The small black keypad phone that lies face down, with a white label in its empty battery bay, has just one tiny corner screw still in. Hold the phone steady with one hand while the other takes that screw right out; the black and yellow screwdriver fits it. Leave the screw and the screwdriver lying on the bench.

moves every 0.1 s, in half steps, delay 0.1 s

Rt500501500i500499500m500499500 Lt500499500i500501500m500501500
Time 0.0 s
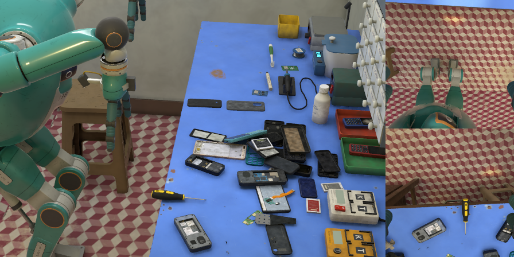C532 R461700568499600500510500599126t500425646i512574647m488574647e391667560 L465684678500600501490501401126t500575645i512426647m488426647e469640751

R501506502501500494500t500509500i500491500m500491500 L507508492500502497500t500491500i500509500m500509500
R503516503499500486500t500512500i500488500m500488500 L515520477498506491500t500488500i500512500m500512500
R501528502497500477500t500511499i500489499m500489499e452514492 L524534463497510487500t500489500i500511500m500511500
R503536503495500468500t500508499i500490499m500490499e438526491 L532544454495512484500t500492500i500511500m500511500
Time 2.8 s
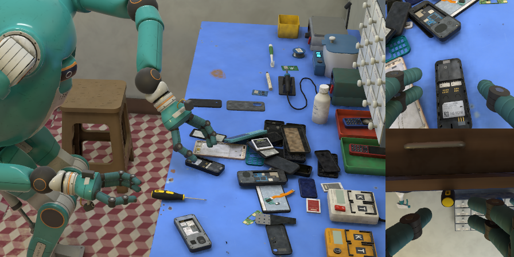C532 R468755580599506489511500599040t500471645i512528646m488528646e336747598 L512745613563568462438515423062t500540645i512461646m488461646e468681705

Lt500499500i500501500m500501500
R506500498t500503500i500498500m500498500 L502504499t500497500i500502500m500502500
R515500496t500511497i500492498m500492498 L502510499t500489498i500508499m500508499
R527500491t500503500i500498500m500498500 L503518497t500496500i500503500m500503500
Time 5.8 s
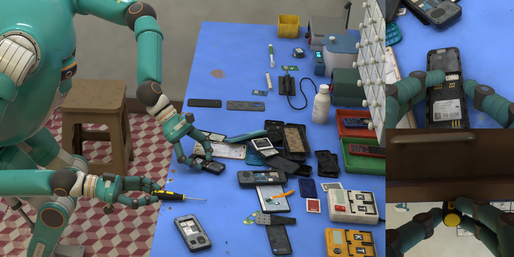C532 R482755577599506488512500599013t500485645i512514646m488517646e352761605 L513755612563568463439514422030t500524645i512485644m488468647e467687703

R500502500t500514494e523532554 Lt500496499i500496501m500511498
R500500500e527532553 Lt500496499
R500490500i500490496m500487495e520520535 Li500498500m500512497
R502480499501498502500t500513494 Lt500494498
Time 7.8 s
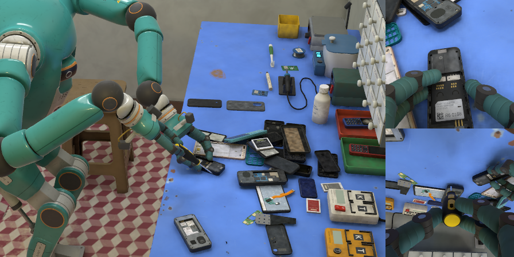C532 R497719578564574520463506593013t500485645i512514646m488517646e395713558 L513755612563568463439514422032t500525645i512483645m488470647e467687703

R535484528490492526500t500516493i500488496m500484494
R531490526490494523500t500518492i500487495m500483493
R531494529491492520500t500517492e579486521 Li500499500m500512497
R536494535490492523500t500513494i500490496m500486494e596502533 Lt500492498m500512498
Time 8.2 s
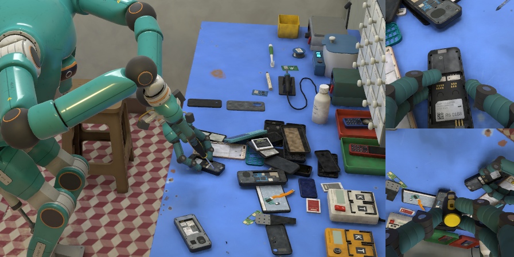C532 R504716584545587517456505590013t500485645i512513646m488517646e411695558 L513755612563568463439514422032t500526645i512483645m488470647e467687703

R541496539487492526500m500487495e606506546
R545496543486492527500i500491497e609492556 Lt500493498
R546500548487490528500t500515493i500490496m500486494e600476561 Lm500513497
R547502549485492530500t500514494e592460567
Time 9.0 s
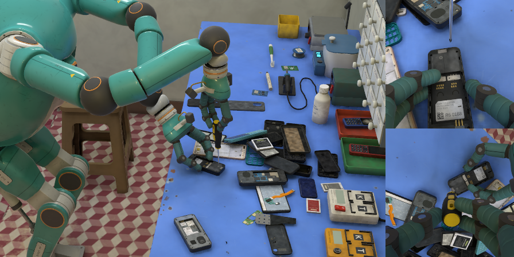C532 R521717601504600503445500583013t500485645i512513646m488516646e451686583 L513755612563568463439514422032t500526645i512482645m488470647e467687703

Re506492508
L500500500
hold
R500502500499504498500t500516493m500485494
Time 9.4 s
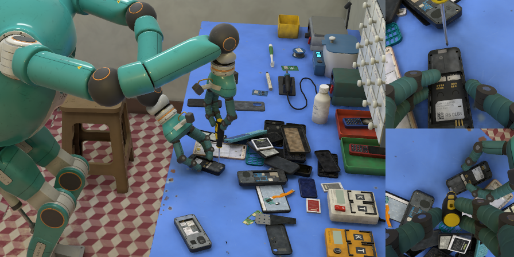C532 R523717603500600500444500583013t500485645i512513646m488516646e454684587 L513755612563568463439514422032t500526645i512482645m488470647e467687703

R499502498500538500500t500518492i500488495m500483493e492486493
R495504497500578500500t500519492i500487495m500482493e488478489
R492504493500598500500t500520490i500485494m500481492
R492508496501602502500t500523489i500483493m500479491
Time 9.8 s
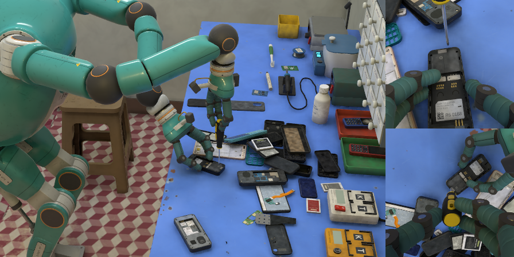C532 R522717603500600500471500596013t500485645i512513646m488516646e453681585 L513755612563568463439514422032t500526645i512482645m488470647e467687703

R495506497503604500500t500526486i500481491m500477489
R495506497500604500500t500527486i500480491m500476489
R497506500500602500500
R498506504500596500500e497498497
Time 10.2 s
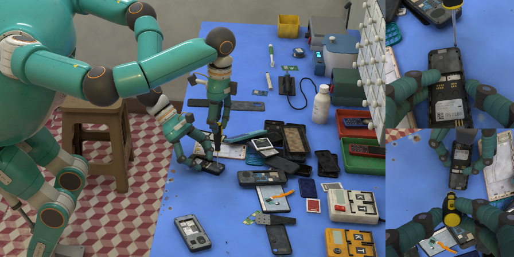C532 R521719602500600500547500588012t500485645i512513646m488516646e452682583 L513755612563568463439515422032t500526645i512482645m488470647e467687703

R500504503500562500500
R500500500500524500500
R500498500t500522489i500484493m500479490
Rt500518492i500487495m500482493
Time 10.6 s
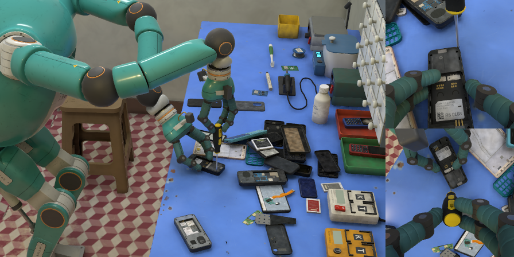C532 R520720602500600500582500557012t500486645i512513646m488516646e451682583 L513755612563568463439514422032t500526645i512482645m488470647e467687703

hold
R500502503m500482492
R499502506
R499502506
hold
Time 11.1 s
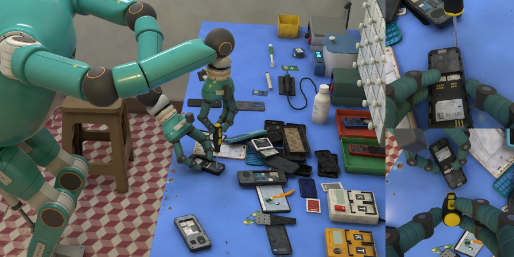C532 R520720603500600500582500557013t500485645i512513646m488516646e451682583 L513755612563568463439514422032t500526645i512482645m488470647e467687703

hold
R499510498
R497516497
R499510498
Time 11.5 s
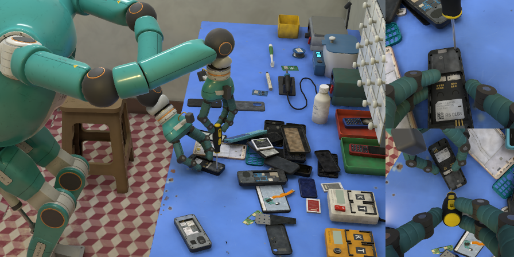C532 R520722603500600500582500557013t500485645i512513646m488516646e451683583 L513755612563568463439514422032t500526645i512482645m488470647e467687703

R500504500t500520491i500485494m500481492
Rt500523488i500483492m500478490
Rt500525486i500481491m500476489
Rt500527485i500480491m500475488
Rt500526486
R502504499500492500500
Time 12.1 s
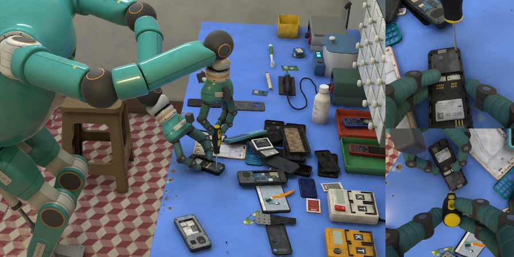C532 R520722603500600500582500557012t500486644i512513646m488516646e451683583 L513755612563568463439515422032t500526645i512482645m488470647e467687703

R500504497500452500500
R499504493500410500500
R501504492500390500500
R501504492498386501500
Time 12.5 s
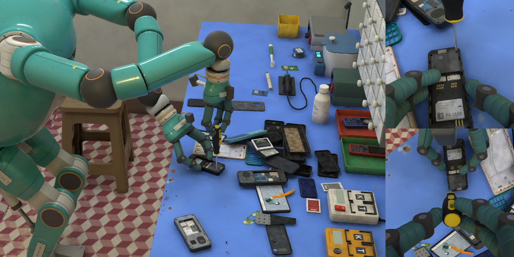C532 R520722602501600500548499587012t500486644i512513646m488516646e451683582 L513755612563568463439514422032t500526645i512482645m488470647e467687703

R504504492498386501500
R505504493500384500500
R506504495499384498500
R506504495499384498500
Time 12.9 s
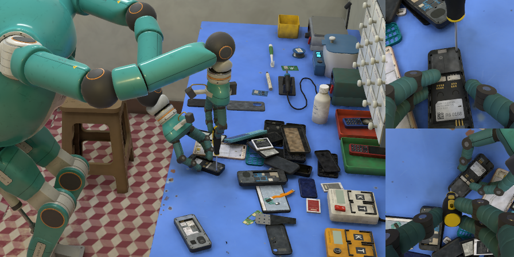C532 R521722601500600501465499594012t500486644i512513646m488516646e451683583 L513755612563568463439514422032t500526645i512482645m488470647e467687703

R507504497500386500500
R509504498500386500500
R508504501499384498500
R508504504499384498500
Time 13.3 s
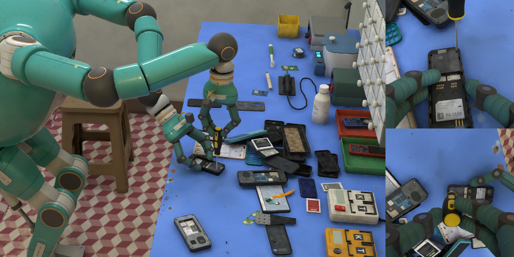C532 R522721600500600501406500535012t500485645i512513646m488516646e452683584 L513755612563568463439514422032t500526645i512482645m488470647e467688703

R507506505499384498500
R507506505499384498500
R505504506499386498500
R503506507499386498500
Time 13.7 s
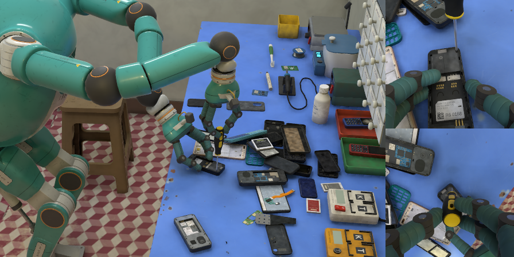C532 R523721601500600500413500451012t500485645i512513646m488516646e453683585 L513755612563568463439515422032t500526645i512482645m488470647e467687703

R502506506500384500500
R501504507500384500500
R499504508500384500500
R498506507499386498500
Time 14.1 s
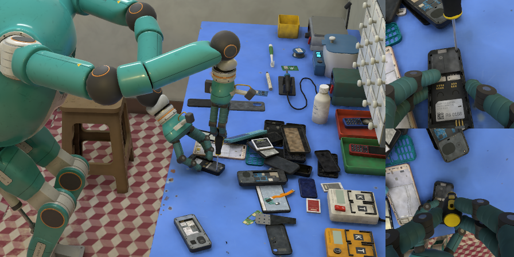C532 R523721603500600500481500402012t500485645i512513646m488516646e454682586 L513755612563568463439514422032t500526645i512482645m488470647e467688703

R497506505500384500500
R495504504500392500500
R497498503500432500500
R498492501500484500500
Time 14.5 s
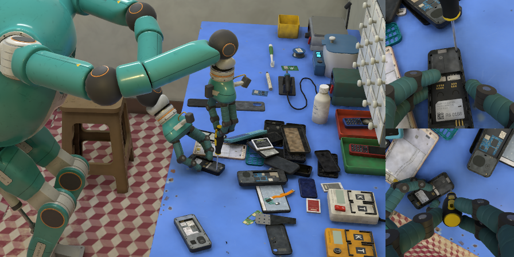C532 R523721604500600499556499417012t500486644i512513646m488516646e453682585 L513755612563568463439514422032t500526645i512482645m488470647e467688703

R503492500501544502500t500524488i500482492m500476489
R506494498503588500500t500518492i500487495m500481492
R505498496502608499500t500519491i500486494m500480491
R503500495500612500500t500522489i500484493m500478490
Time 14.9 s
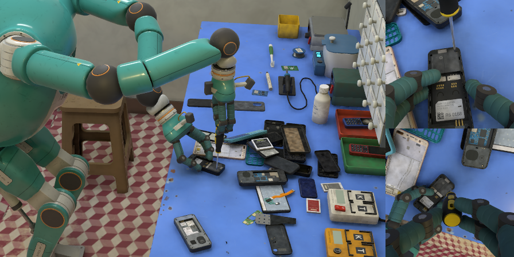C532 R523720604500600500508500400012t500485645i512513646m488516646e454682586 L513755612563568463439514422032t500526645i512482645m488470647e467687703

R502500493500612500500t500525487i500481492m500476489
R502500493500612500500t500526486i500480491m500475488e500494500
R498500491501612502500
R498500491501612502500
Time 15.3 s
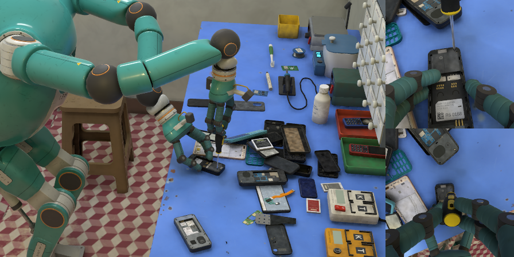C532 R524720602500600500438500421012t500485645i512513646m488516646e454682586 L513754612563568463439514422032t500526645i512482645m488470647e467687703

R498502494500612500500
R496500495500612500500
R493498495500614500500
R492500496501614502500
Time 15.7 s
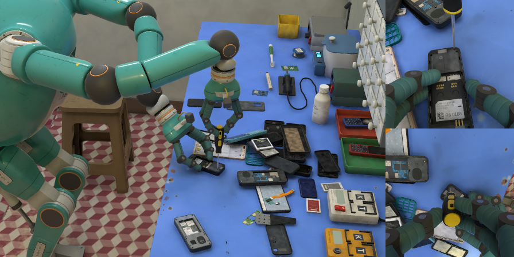C532 R523720601500600500400500495012t500485645i512513646m488516646e453682585 L513755612563568463439514422032t500526645i512482645m488470647e467687703

R493500498501612502500
R494500499500612500500
R494498502500612500500
R493500503501612502500
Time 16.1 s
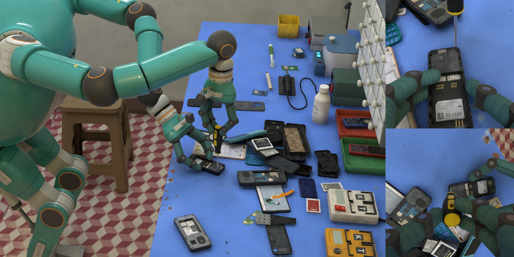C532 R521720601500600500439500579012t500485645i512513646m488516646e451682583 L513755612563568463439514422032t500526645i512482645m488470647e467687703

R494500505501612502500
R497500505500612500500
R497500505500612500500e497492497
R497500505501614502500
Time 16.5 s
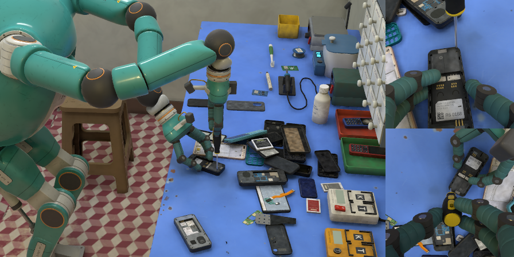C532 R520720602500600500509500600012t500485645i512513646m488516646e451683583 L513755612563568463439514422032t500526645i512482645m488470647e467687703

R498498507501614502500
R502500509500604500500
R501500504500564500500
R500500500
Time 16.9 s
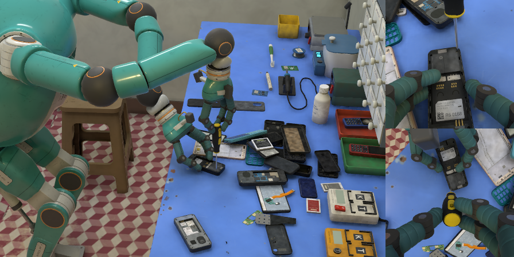C532 R520720603500600500578500562012t500485645i512513646m488516646e451682583 L513755612563568463439514422032t500526645i512482645m488470647e467687703

R500500500500504500500t500524488i500482492m500476489
Rt500518492i500487495m500481492
R500500500
R500502500
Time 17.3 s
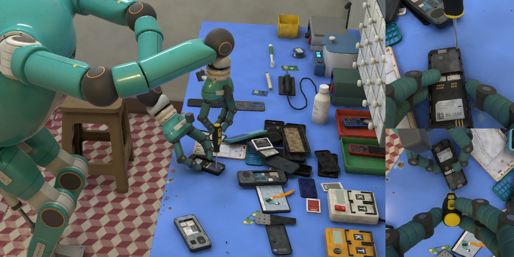C532 R520720603500600500579500561012t500485645i512513646m488516646e451682583 L513755612563568463439514422032t500526645i512482645m488470647e467687703

R502510499
R503516500
hold
R500506500t500520491i500486494m500480491
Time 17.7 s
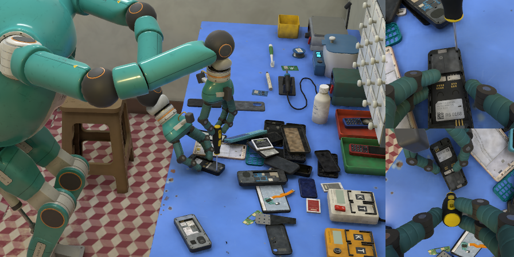C532 R520721603500600500579500561013t500485645i512513646m488516646e451683583 L513755612563568463439514422032t500526645i512482645m488470647e467687703

Rt500522489i500484493m500478490
Rt500525487i500481492m500476489
Rt500526486i500480491m500475488
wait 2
R498504501
R497502503
R497500503
hold
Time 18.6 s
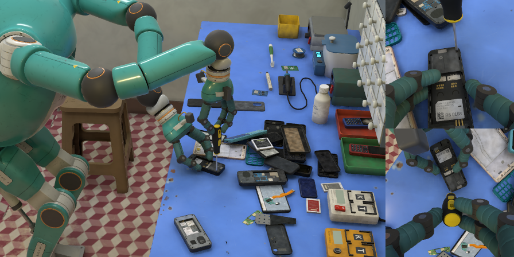C532 R520721604500600500579500561012t500485645i512513646m488516646e451683583 L513755612563568463439514422032t500526645i512482645m488470647e467687703

R500502503t500521490i500485493m500478490
Rt500518492i500487495m500481492
R502502499
R503504495
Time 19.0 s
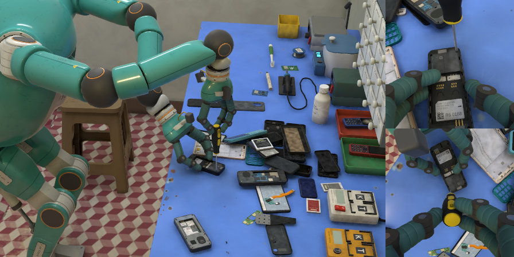C532 R520722604500600500579500561012t500485645i512513646m488516646e451683583 L513755612563568463439514422032t500526645i512482645m488470647e467687703

R503506495t500521490i500485493m500479490
Rt500524488i500482492m500477489
Rt500526486i500480491m500475488
hold
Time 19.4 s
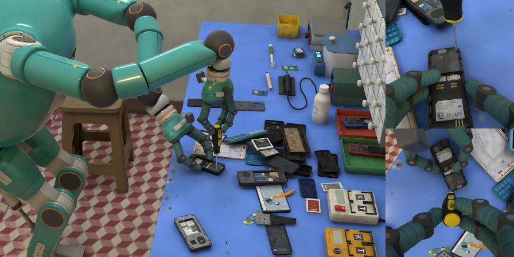C532 R520722603500600500579500561012t500485645i512513646m488516646e451683583 L513755612563568463439514422032t500526645i512482645m488470647e467687703

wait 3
R499506496500454500500
R498504494500406500500
R498506491500390500500
R501506492500390500500
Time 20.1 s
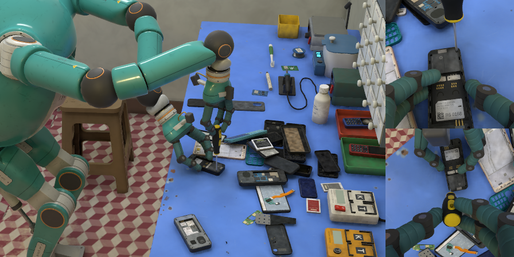C532 R520721603500600500554500584012t500485645i512513646m488516646e451683583 L513755612563568463439514422032t500526645i512482645m488470647e467688703

R504506492500388500500
R505506493499388498500
R503506495499388498500
R505506493497388500500
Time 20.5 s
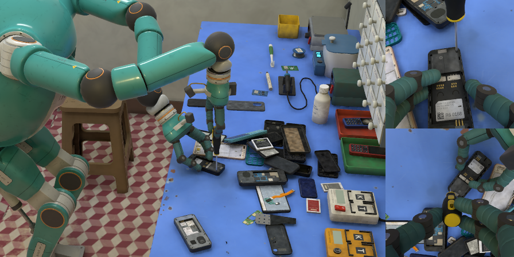C532 R520721601500600501474499597012t500485645i512513646m488516646e451683582 L513755612563568463439514422032t500526645i512482645m488470647e467688703

R507506497498388501500
R507506499498388501500
R507506499499388498500
R507506499499388498500
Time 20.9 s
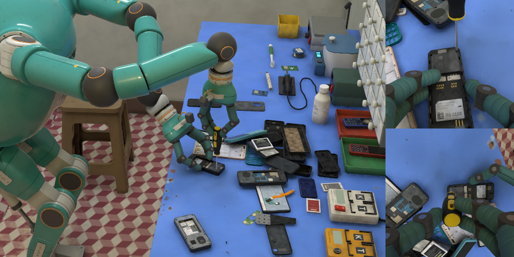C532 R521721601500600500411500545012t500485645i512513646m488516646e452683584 L513755612563568463439514422032t500526645i512482645m488470647e467688703

R507506502500388500500
R507506505500388500500
R505506506500388500500
R505506506499388498500
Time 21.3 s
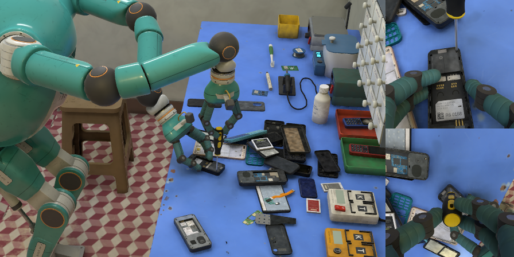C532 R523721601500600500407500464012t500485645i512513646m488516646e453682585 L513755612563568463439514422032t500526645i512482645m488470647e467687703

R503506507499388498500
R502506506500388500500
R501506507500388500500
R499506508500388500500
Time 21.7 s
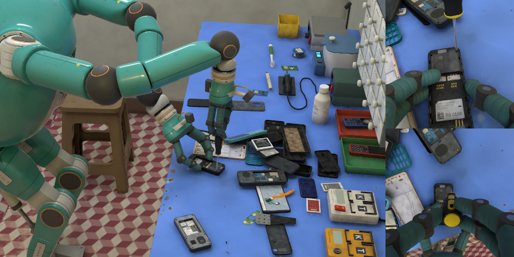C532 R523721602500600500465500406012t500485645i512513646m488516646e453682586 L513755612563568463439514422032t500526645i512482645m488470647e467688703

R498506507500388500500
R497506505500388500500
R494506505500388500500
R493506503500388500500
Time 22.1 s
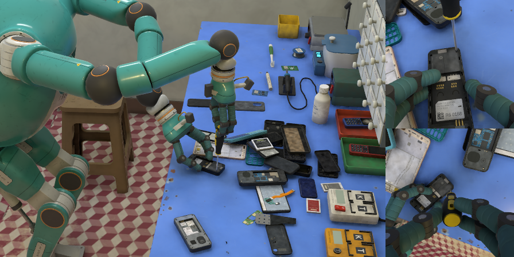C532 R523721604500600500546500411012t500485645i512513646m488516646e453682585 L513755612563568463439514422032t500526645i512482645m488470647e467687703

R493506501500388500500
R494504499500396500500
R497498500500434500500
R500494500501484502500
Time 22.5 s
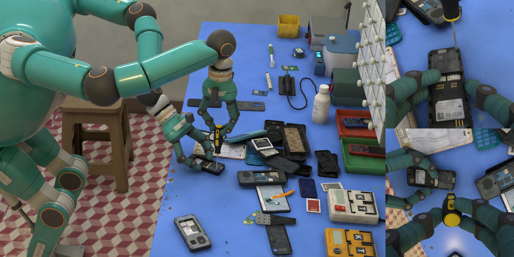C532 R522721604501600500596499473012t500485645i512513646m488516646e452682584 L513755612563568463439514422032t500526645i512482645m488470647e467688703

R503492500501542502500t500523488i500482492m500476488
R506496501500586500500t500518492i500487494m500480491
R506498498500606500500i500486494
R506500498500610500500t500522490i500484493m500477490
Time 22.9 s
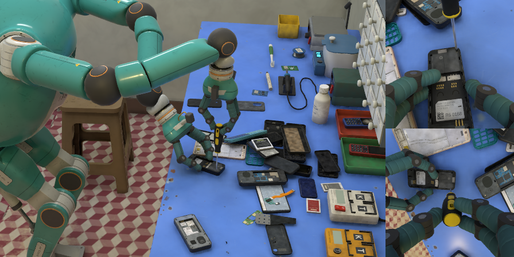C532 R522720604500600500587500451012t500485645i512513646m488516646e453682585 L513755612563568463439514422032t500526645i512482645m488470647e467687703

R506500498500610500500t500525487i500482492m500476488
R505500496500610500500t500526486i500481491m500475487e503492503
R503500495501610502500
R502498493500610500500
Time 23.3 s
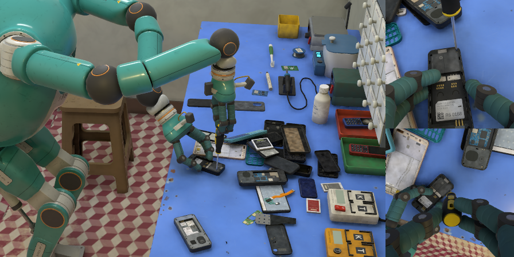C532 R523720603500600500522500402012t500485645i512513646m488516646e453682586 L513755612563568463439514422032t500526645i512482645m488470647e467687703

R501500494500610500500
R499500493500612500500
R497502493500610500500
R498500494500610500500
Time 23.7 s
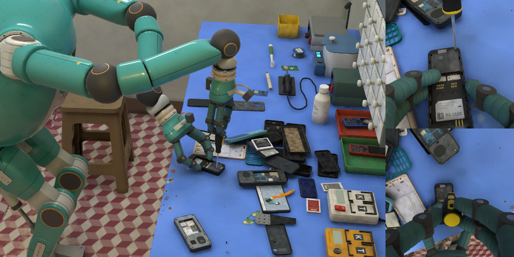C532 R523720602500600500441500419012t500485645i512513646m488516646e453681586 L513755612563568463439514422032t500526645i512482645m488470647e467687703

R496500495502610499500
R495500497502610499500
R495500497501610502500
R493500498501610502500
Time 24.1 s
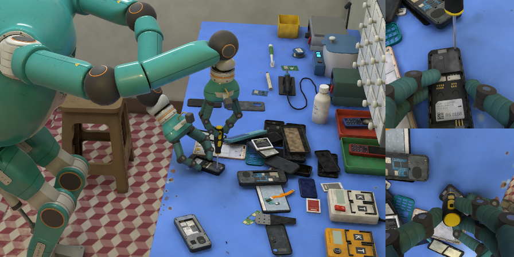C532 R523720601501600500401501489012t500485645i512513646m488516646e452682584 L513755612563568463439514422032t500526645i512482645m488470647e467687703

R493500501501610502500
R493500501500610500500
R494500502500610500500
R495500504501612502500
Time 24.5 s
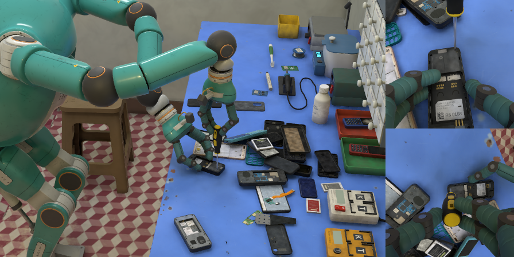C532 R521720601500600500425500567012t500485645i512513646m488516646e451682583 L513755612563568463439514422032t500526645i512482645m488470647e467687703

R497498505501612502500
R497498505500610500500
R497500505500610500500
R498500507501610502500
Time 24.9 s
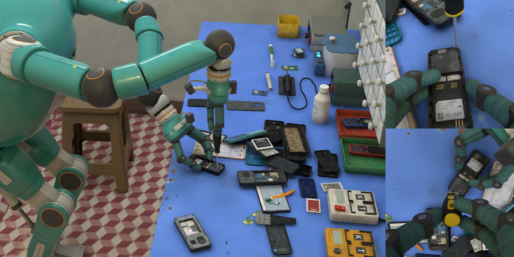C532 R520720602500600500500500600012t500485645i512513646m488516646e451683583 L513755612563568463439514422032t500526645i512482645m488470647e467687703

R501500507501610502500
R502500506500604500500e501492502
R501500504500564500500
R500498503500522500500
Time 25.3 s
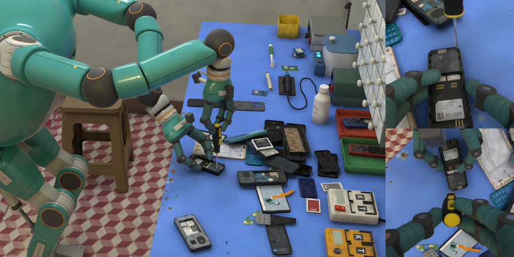C532 R520721603500600500573500568012t500485645i512513646m488516646e451682583 L513755612563568463439514422032t500526645i512482645m488470647e467688703

Rt500524488i500482492m500476488
R500500500t500518492i500487495m500480491
R500502500m500481491
R500510500
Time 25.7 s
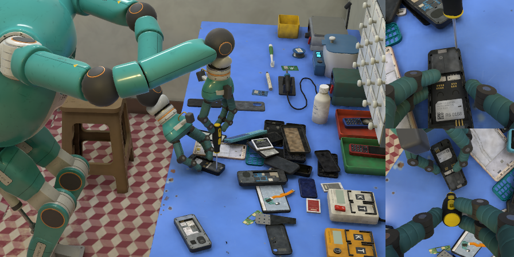C532 R520720603500600500580500561012t500485645i512513646m488516646e451682583 L513755612563568463439514422032t500526645i512482645m488470647e467688703

R500516503
hold
R500506497t500521490i500485493m500479490
Rt500524488i500483492m500477489
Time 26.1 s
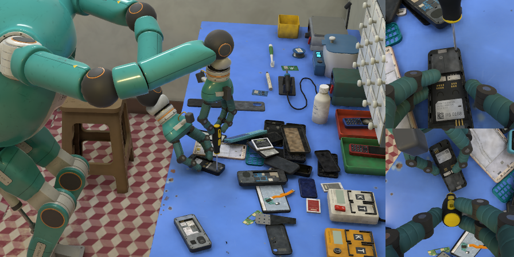C532 R520721604500600500579500561013t500485645i512513646m488516646e451683583 L513755612563568463439514422032t500526645i512482645m488470647e467688703

Rt500526486i500481491m500475488
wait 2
R497504500
R496502498
R495500497
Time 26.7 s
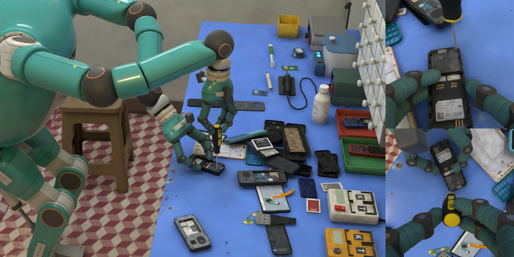C532 R520721604500600500579500561012t500485645i512513646m488516646e451682583 L513755612563568463439514422032t500526645i512482645m488470647e467688703

Rt500524488i500483492m500476489
R497502500t500518492i500487495m500480491
hold
R503504500m500481492
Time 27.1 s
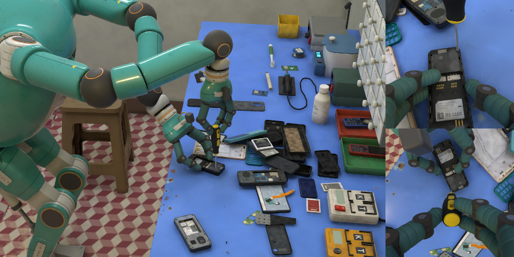C532 R519721603500600500579500561012t500485645i512513646m488516646e450682582 L513755612563568463439514422032t500526645i512482645m488470647e467688703

R506506501
R506506501500500500500t500521490i500485493m500479490
R503506500t500524488i500483492m500477489
Rt500526486i500481491m500475488
